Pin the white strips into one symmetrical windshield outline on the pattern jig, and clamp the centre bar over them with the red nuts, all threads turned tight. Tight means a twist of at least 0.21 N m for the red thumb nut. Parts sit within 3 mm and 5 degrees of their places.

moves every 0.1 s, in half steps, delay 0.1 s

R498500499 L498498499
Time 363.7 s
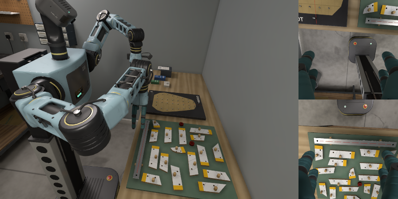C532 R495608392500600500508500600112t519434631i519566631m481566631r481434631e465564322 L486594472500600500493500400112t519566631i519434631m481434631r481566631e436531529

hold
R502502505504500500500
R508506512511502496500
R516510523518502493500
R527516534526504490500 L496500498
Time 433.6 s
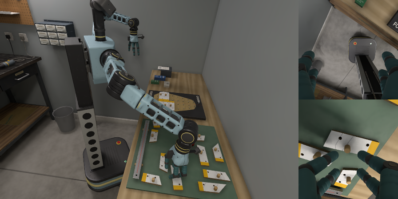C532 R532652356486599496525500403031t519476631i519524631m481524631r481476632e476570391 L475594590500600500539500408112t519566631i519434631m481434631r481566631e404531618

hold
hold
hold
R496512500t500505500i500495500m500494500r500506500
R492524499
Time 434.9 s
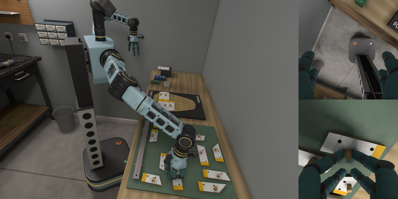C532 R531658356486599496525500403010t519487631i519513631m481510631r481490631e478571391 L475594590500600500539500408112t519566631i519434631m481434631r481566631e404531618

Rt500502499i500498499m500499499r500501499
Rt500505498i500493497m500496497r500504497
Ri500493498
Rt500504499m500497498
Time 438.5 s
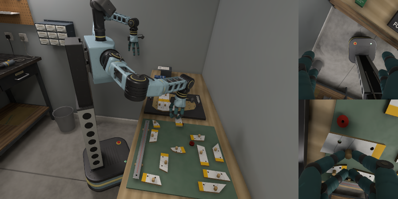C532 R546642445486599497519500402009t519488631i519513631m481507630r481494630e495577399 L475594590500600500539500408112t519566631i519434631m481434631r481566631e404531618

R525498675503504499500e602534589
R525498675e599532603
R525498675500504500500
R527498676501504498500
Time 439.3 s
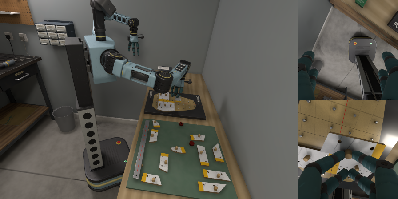C532 R555642504485599497515500401009t519488631i519513631m481507630r481494630e523587440 L475594590500600500539500408112t519566631i519434631m481434631r481566631e404530618

R515520605
R511532573
R506530540
R502522516
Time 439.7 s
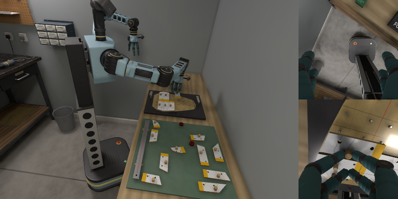C532 R557646519485599497514499401009t519488631i519513631m481507630r481494630e524588456 L475594590500600500539500408112t519566631i519434631m481434631r481566631e404531618

hold
R499504497
hold
hold
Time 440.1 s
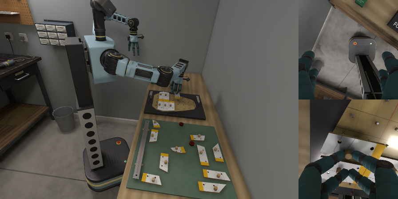C532 R558647520486599498514500401009t519488631i519513631m481507630r481494630e524589456 L475594590500600500539500408112t519566631i519434631m481434631r481566631e404531618

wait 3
R498500495
hold
hold
R499498497
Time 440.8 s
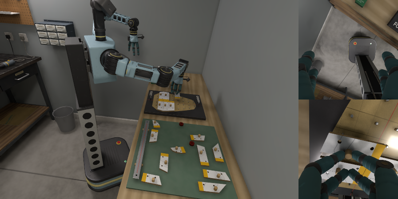C532 R558648519486599498514500401009t519488631i519513631m481507630r481494630e524589455 L475594590500600500539500408112t519566631i519434631m481434631r481566631e404531618

hold
hold
R499510497501504498500
R501520498500508496500
R500524496
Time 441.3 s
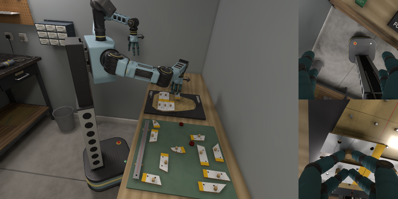C532 R558649519486599498512500401009t519488631i519513631m481507630r481494630e524589455 L475594590500600500539500408112t519566631i519434631m481434631r481566631e404531618

R499522497
R499518497
R498514499
R498512499
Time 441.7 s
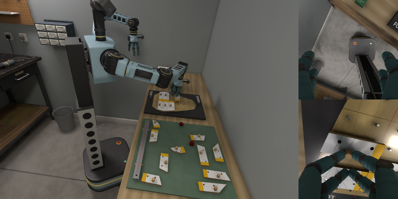C532 R558653519487599498510499401009t519488631i519513631m481507630r481494630e524591455 L475594590500600500539500408112t519566631i519434631m481434631r481566631e404531618

R498510499
R498510499
R498510499
hold
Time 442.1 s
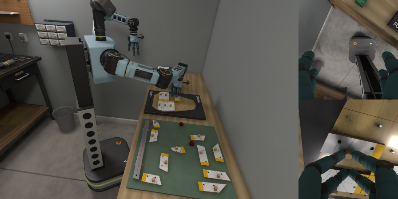C532 R558655519487599498510500401009t519488631i519513631m481507630r481494630e524592456 L475594590500600500539500408112t519566631i519434631m481434631r481566631e404531618

hold
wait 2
Rt500502499i500497499m500498499r500501499
R498496499t500499500i500501500m500499500r500499500
R498488499t500498500i500502500m500502500r500498500
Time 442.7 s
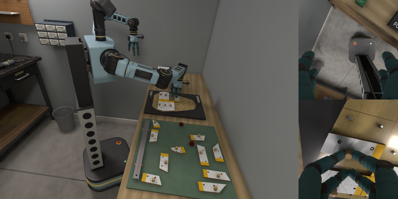C532 R558655519487599498510500401010t519487631i519514631m481507630r481493630e524592456 L475594590500600500539500408112t519566631i519434631m481434631r481566631e404531618

R499478497t500496500i500504500m500505500r500496500
R499462497t500490500i500510500m500513501r500487501
R499450497t500490500m500514501r500486501
R498454499t500493500m500512501r500488501
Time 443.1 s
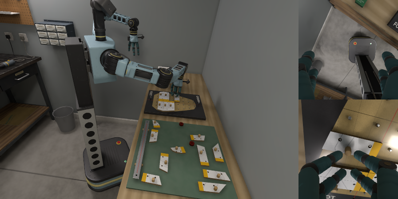C532 R558650519488599498510500401026t519479631i519521632m481517631r481483631e524590455 L475594590500600500539500408112t519566631i519434631m481434631r481566631e404531618

R498464495r500493500
R499468482499508502500
R501466463499518502500
R504472436500534500500
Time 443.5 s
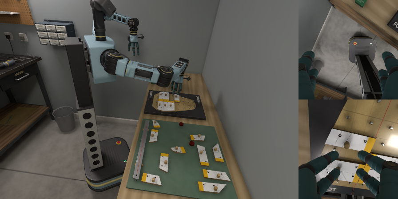C532 R558644517487599499506499400032t519476631i519524632m481523631r481477631e525587452 L475594590500600500539500408112t519566631i519434631m481434631r481566631e404531618

R508484407500550500500
R513494377502566501500
R516500356501576503500
R518498342501582503500
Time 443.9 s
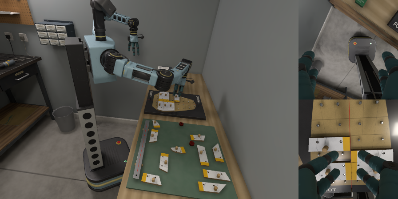C532 R560642499488599504472501404032t519476631i519524632m481523631r481476631e521587435 L475594590500600500539500408112t519566631i519434631m481434631r481566631e404531618

R520500338499586502500
R520498338499586502500
R522500337499586502500
R522498337499586502500
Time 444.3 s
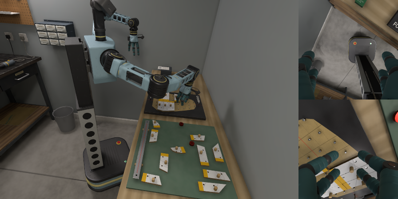C532 R564642472490599510429500430032t519476631i519524632m481523631r481476631e511584416 L475594590500600500539500408112t519566631i519434631m481434631r481566631e404531618

R526498334498586499500
R524498333498586499500
R525498331498586499500
R525498331500586500500
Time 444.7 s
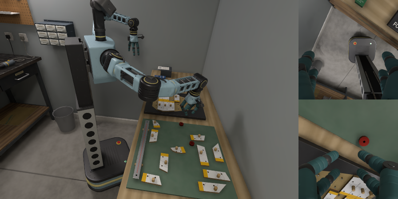C532 R569642443496599513404500474032t519476631i519524632m481523631r481476631e501580404 L475594590500600500539500408112t519566631i519434631m481434631r481566631e404531618

R527498330500586500500
R526498330500586500500
R526502330498584499500
R522518343498578499500
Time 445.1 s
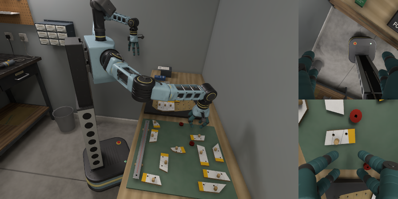C532 R574642414503599514403499524032t519476631i519524632m481523631r481476631e497578400 L475594590500600500539500408112t519566631i519434631m481434631r481566631e404531618

R519538364498568499500
R514552395498552499500
R509556425496536498500i500499500
R505540459496520498500
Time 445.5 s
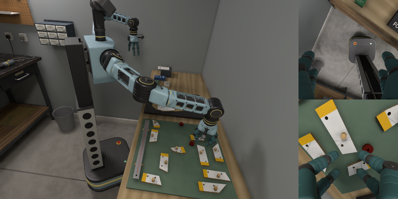C532 R577649394508599513417499556032t519476631i519524632m481523631r481476631e499581403 L475594590500600500539500408112t519566631i519434631m481434631r481566631e404531618

hold
hold
hold
hold
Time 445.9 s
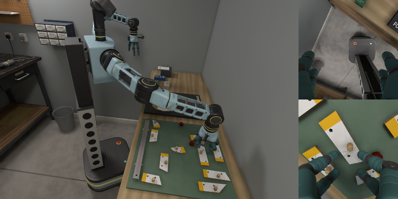C532 R578652391508599511419500559031t519476631i519524632m481523631r481476631e500583404 L475594590500600500539500408112t519566631i519434631m481434631r481566631e404531618

R497498501
hold
hold
R496496505
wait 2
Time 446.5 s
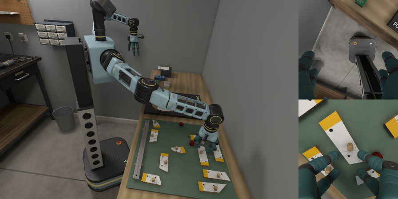C532 R578652391508599511419500559031t519476631i519524632m481523631r481476631e500582404 L475594590500600500539500408112t519566631i519434631m481434631r481566631e404531618

hold
hold
R495512502t500506500i500494500m500494500r500505500
R491524500
R491530500t500506500i500494500r500505500
